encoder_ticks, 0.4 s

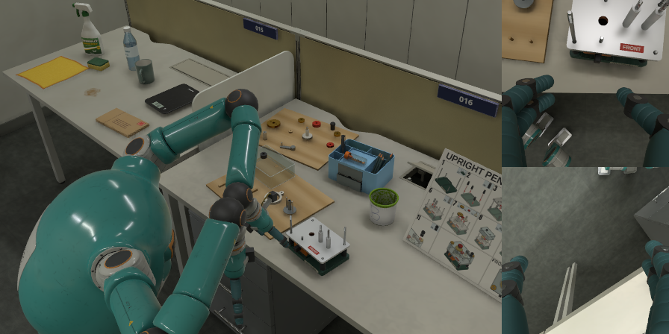R joints 134 101 -65 132 125 -102 -23, 343 -265 225, 0 0 -100, 0 100 0, 126, tips 0 -75 146, 12 74 147, -12 74 147. L joints 146 38 -95 115 -87 92 53, 446 22 118, 37 28 -88, 61 -79 0, 70, tips 0 44 146, 12 -43 147, -12 -43 147. Torso joints 320. Base. Camera 389 -1113 1196, 1 81 -59, 100 -6 -7
3570,3192,1306,3551,3470,883,1785,126,0,-75,146,12,74,147,-12,74,147,3708,2479,973,3357,1057,3091,2645,70,0,44,146,12,-43,147,-12,-43,147,320,0,0,2048

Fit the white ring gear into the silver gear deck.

3570,3191,1306,3552,3470,883,1786,126,0,-75,146,12,74,147,-12,74,147,3688,2710,1002,3500,1161,3074,2718,70,0,45,146,12,-43,147,-12,-43,147,319,0,0,2048
